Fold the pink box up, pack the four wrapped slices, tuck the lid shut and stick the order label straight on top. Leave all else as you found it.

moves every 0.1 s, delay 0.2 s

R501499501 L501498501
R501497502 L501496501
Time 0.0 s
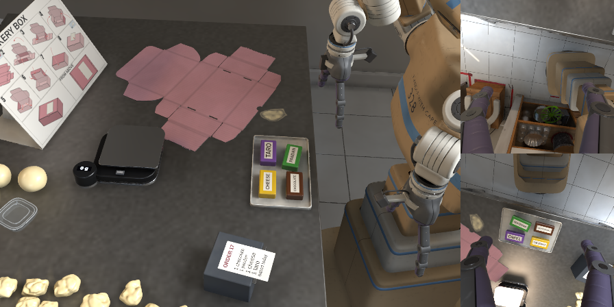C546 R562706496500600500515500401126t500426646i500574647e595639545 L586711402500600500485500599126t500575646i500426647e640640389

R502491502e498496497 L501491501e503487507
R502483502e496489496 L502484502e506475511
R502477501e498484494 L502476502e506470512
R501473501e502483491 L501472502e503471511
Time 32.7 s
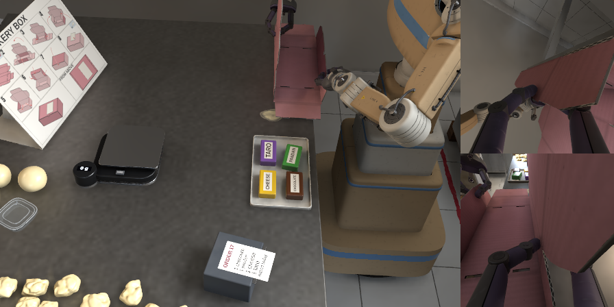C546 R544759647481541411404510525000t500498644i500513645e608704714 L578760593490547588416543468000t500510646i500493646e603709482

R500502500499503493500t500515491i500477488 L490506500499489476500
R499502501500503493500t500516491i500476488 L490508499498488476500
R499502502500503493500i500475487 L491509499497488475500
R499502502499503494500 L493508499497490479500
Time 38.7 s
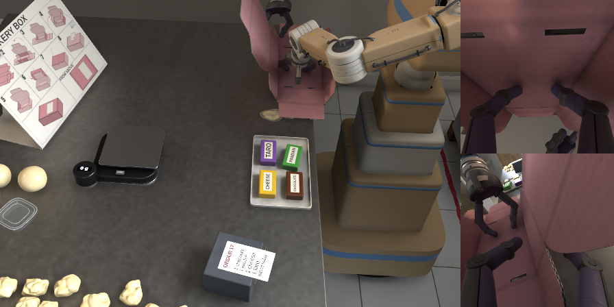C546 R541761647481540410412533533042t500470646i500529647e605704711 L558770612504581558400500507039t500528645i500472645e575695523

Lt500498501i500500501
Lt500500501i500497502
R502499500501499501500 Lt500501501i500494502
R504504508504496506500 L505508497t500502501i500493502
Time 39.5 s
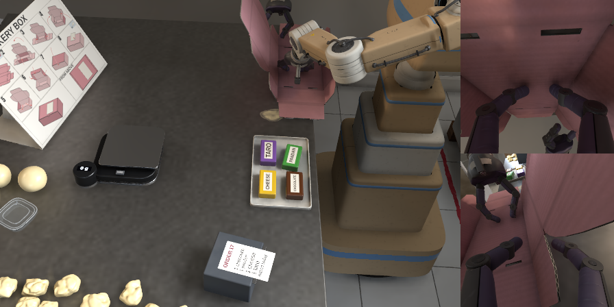C546 R543765653484546413405518526042t500470646i500529647e604702712 L558771612502581558400498506028t500526645i500481644e575696523

R516505517508492512500
R526495509505495507500
R534486499 Li500492502
R533483485e530497523
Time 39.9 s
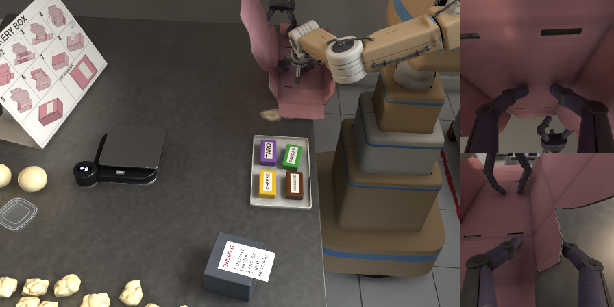C546 R548768660486553416401501517042t500470646i500529647e606700716 L558771612502581558400498506029t500526644i500480644e575696523

R526485473
R513489463
R503494465i500497500
R502498495i500497500
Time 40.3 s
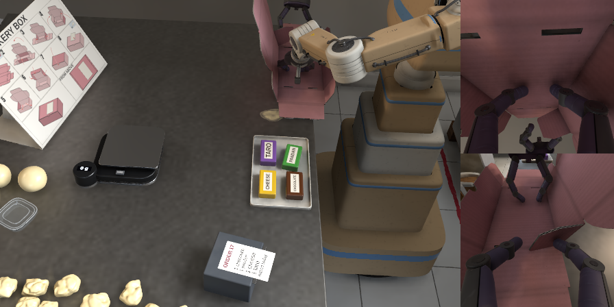C546 R560762652486554417401500517044t500470646i500531647e619699725 L558771612502581558400498506030t500526644i500480644e575696523

R507501531i500498500
R512502548
R517503547i500501500
R527504539
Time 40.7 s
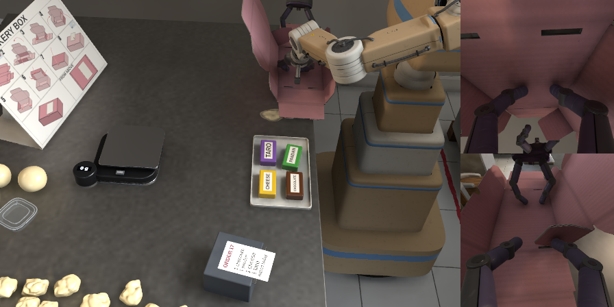C546 R562762656486553417401500517041t500470646i500528647e620699726 L558771612502581558400498507030t500526644i500479644e575696523

R538506530
R547508517
R548509504
R536508488
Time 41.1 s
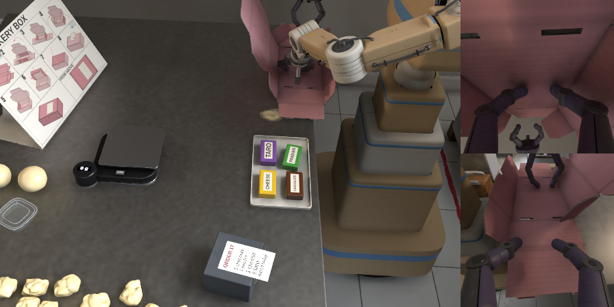C546 R575765671486553416401500517042t500470646i500529647e631694733 L558771612502581558400498506030t500526644i500479644e575696523

R521506474e506501501
R502501469
R484495471
R473489482
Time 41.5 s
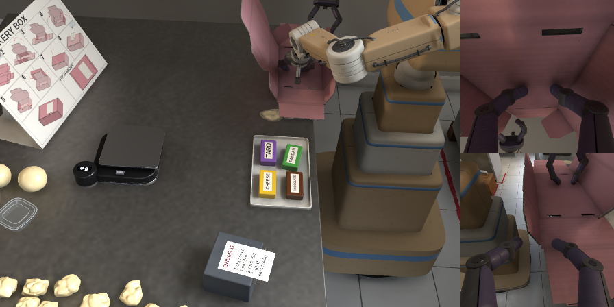C546 R588768664486553416401501517042t500470646i500529647e640692736 L558771612502581558400498506031t500526644i500479644e575696523

R467485491
R468486487
R473489477t500502500
R484492467500500501500
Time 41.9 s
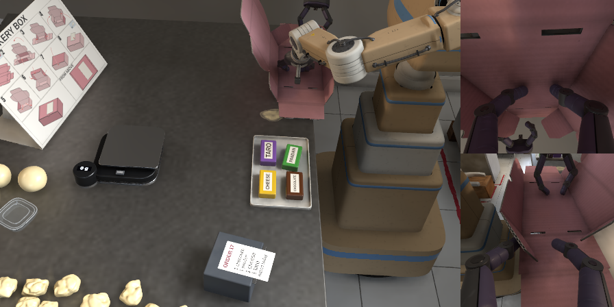C546 R574764657487553416401501516043t500469646i500529647e630696732 L558771612502581558400498506031t500526644i500479644e575696523

R497495467t500506500i500496500
R506497495t500503499i500495499
R511499527t500508498i500486497
R516501542499502500500t500515495i500477492
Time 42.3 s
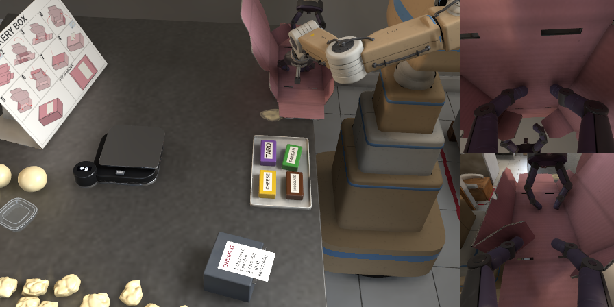C546 R571761648486553416401500516036t500473646i500526646e626699729 L558771612503581558400498507031t500526644i500479644e575696523

R519503539497504501500t500516495i500477492
R523506526494508502500t500517494i500478491
R526509514492512503500t500496504i500507506
R527509506491513503500t500495505i500509508
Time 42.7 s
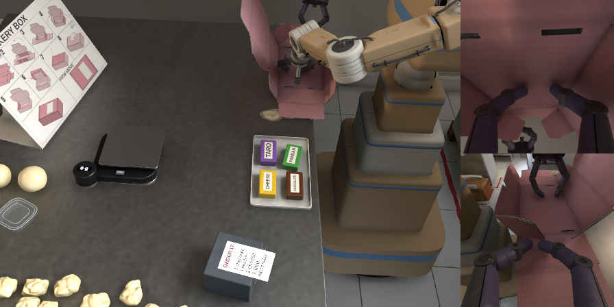C546 R577763662482550415402499521001t500488641i500505640e634695733 L558771612502581558400498506031t500526644i500479644e575696523

R528509504490513503500i500508507
R527509503490513503500t500501501i500500502
R525508503491513503500t500504500i500496500
R515504502495508503500i500495500
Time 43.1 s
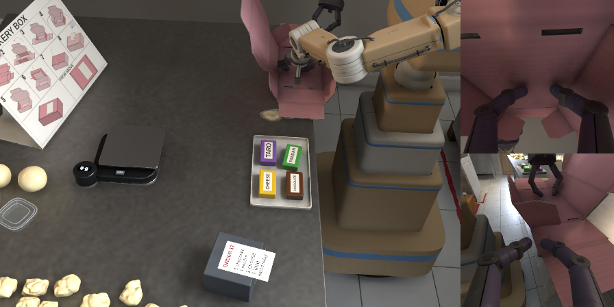C546 R588767665464537414408500539011t500484646i500512647e647693736 L558771612502581558400498506031t500526644i500479644e575696523

Rt500504500i500495500
Rt500504500i500495500
Rt500504501
R501502498499501500500t500504501i500498500e497503499
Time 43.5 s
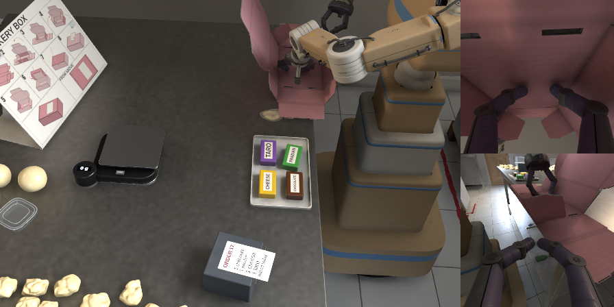C546 R593769666455531416412500547001t500489646i500507647e653695736 L558771612502581558400498507031t500526644i500479644e575696523

R500515496496505502500t500505500
R498529493492510505500t500504498i500493497
R491529490492510505500t500504498
R484520488495508504500i500493497
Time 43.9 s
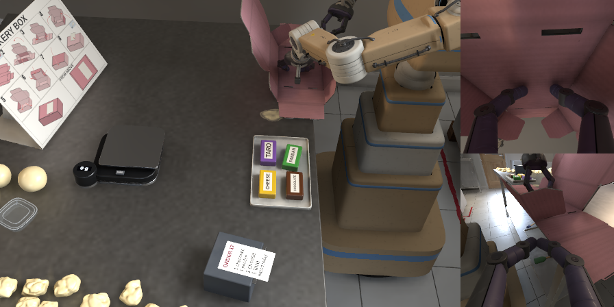C546 R593773665450526417414500552000t500493647i500506647e653698734 L558771612502581558400498507031t500526644i500479644e575696523

R478505490
R478491494500501500500
R484478498502497498500
R491470499504493498500t500503498
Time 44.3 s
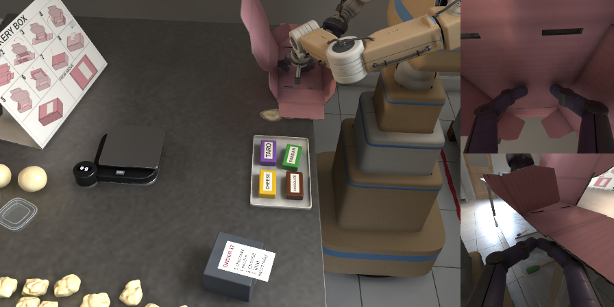C546 R585779661442518421419500559000t500492646i500505647e653713725 L558771612502581558400498507031t500526644i500479644e575696523

R491470497506489497500
R487473493506486497500t500511495i500484492
R483478490506484497500t500519490i500473484
R480480487506483498500t500522488i500469480
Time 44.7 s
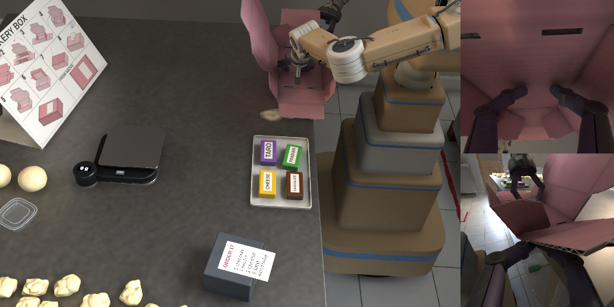C546 R580769661452525416413500549000t500492646i500505647e648704731 L558771612502581558400498506031t500526644i500479644e575696523

R478483483506484498500
R476485478506485498500t500520489i500470480
R479490473506489498500
R482493471506492499500t500514493i500478487
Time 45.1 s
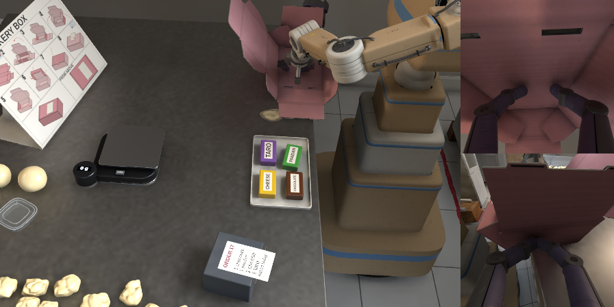C546 R572762655473534410404500528000t500494645i500504646e636700732 L558771612503581558400498507031t500526644i500479644e575696523

R490496480504495499500t500507496i500487493
Rt500500499i500497498
R499499494t500500499i500497498
Rt500500499i500497498
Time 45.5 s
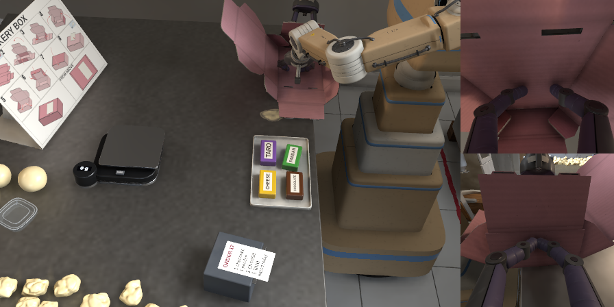C546 R566760647483541410402500518000t500493645i500505647e625701727 L558771612503581558400498507031t500526644i500479644e575696523

Rt500508496i500486492
Rt500516492i500475485
R502502506499501500500t500520490i500471481
R505509526499503501500i500471482
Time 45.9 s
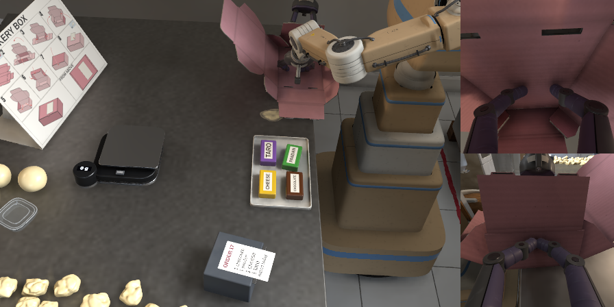C546 R566760647484541410402500518000t500493644i500504645e624701727 L558771612502581558400498507031t500526644i500479644e575696523

R512515540498505501500
R521513539497506500500e523493512
R531509529498507500500 L505498495499498497500
R544503515498506501500t500519490 L505479490500495493500
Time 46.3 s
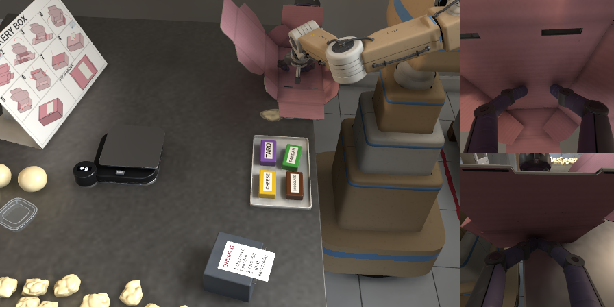C546 R569765659479539410403500523000t500494644i500504646e628700729 L558771612503581558400498507031t500526644i500479644e575696523

R551495504498505502500t500516491i500473484 L503463486503488488500
R552489499500502504500t500510495i500482491 L502463483506478482500t500501501i500497501
R542479497504496508500t500503498i500492496 L502472481507471476500
R523463493511486513500t500499500i500497499 L501477479506469473500e510503470
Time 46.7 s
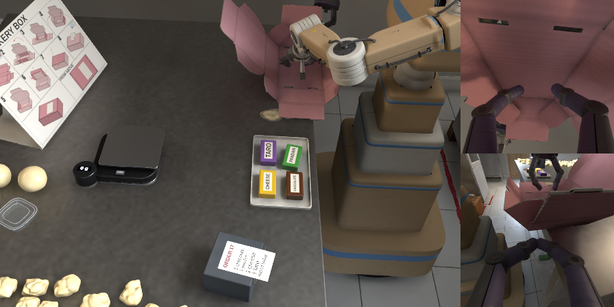C546 R587765665471536411405499531000t500494644i500505646e643694735 L559761608505580560401511493039t500529646i500473646e575693517

R507455487516478518500t500499500i500498499 L499481477506469472500e511502471
R496459480519474520500 L498485476505470471500
R488470475520472522500t500501499 L497489475504471470500
R481483471521472522500 L496492474503472470500
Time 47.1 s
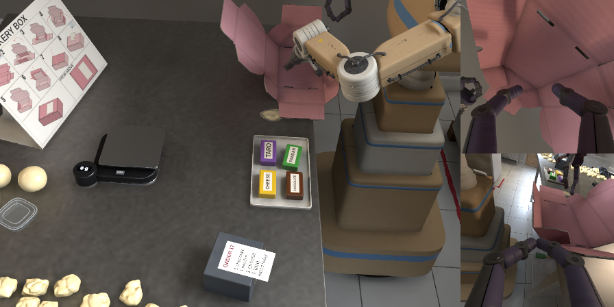C546 R596751661482547414403475507000t500491645i500505646e649679740 L559752599505572569426549454042t500529646i500471647e579694504

R475491467521472522500 L495495473503472469500
R473495464521472522500 L495495472503472469500
R473496463521472522500i500497499 L495496471503472468500
R475496464521474521500e425501456 L496496472503473469500
